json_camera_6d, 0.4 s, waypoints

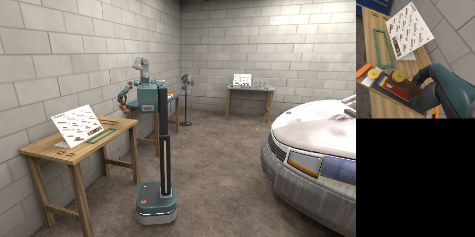R -597 -174 2063, 1 95 32, -90 15 -42, 22, tips 14 27 124, 23 64 126, 6 64 125, -10 43 56, -22 42 51. Base. Camera 768, 0 -94 -33
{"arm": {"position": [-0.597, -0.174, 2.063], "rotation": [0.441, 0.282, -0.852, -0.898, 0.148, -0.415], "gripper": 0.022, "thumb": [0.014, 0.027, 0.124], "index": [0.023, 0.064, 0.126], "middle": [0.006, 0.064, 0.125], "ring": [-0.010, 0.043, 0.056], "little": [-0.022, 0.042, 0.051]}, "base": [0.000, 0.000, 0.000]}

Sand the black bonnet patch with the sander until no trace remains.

{"arm": {"position": [-0.597, -0.176, 2.063], "rotation": [0.440, 0.282, -0.852, -0.898, 0.147, -0.415], "gripper": 0.007, "thumb": [0.017, 0.058, 0.112], "index": [0.021, 0.046, 0.119], "middle": [0.005, 0.049, 0.119], "ring": [-0.010, 0.043, 0.055], "little": [-0.021, 0.040, 0.052]}, "base": [-0.005, -0.005, -0.003]}
